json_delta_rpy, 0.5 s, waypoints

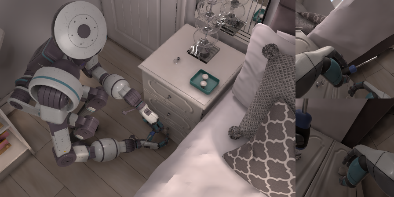R 614 76 176, 46 89 1, 88 -45 -17, 48, tips 21 23 153, 33 92 154, 9 92 154. L 583 5 347, 34 -9 -94, -84 42 -34, 25, tips 21 -33 153, 33 -77 154, 9 -80 154. Base. Camera 793 -896 2018, -15 55 -82, 97 23 -3

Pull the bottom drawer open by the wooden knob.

{"right": {"position": {"x": 11.5, "y": 15.6, "z": -0.7}, "rotation": {"roll": -0.3, "pitch": 0.6, "yaw": 0.0}, "grip": 0.39, "thumb": {"thumb_x": -0.1, "thumb_y": 1.6, "thumb_z": 0.0}, "index": {"index_x": 0.0, "index_y": -1.0, "index_z": 0.0}, "middle": {"middle_x": 0.0, "middle_y": -1.5, "middle_z": 0.0}}, "left": {"position": {"x": -0.1, "y": -0.1, "z": 0.0}, "rotation": {"roll": 0.0, "pitch": 0.0, "yaw": -0.5}, "grip": 0.08, "thumb": {"thumb_x": 2.7, "thumb_y": -38.0, "thumb_z": -14.9}, "index": {"index_x": -2.2, "index_y": 16.9, "index_z": -6.0}, "middle": {"middle_x": -1.1, "middle_y": 17.7, "middle_z": -7.5}}, "base": {"forward": -0.1, "left": 0.2, "turn_left": 0.0}}
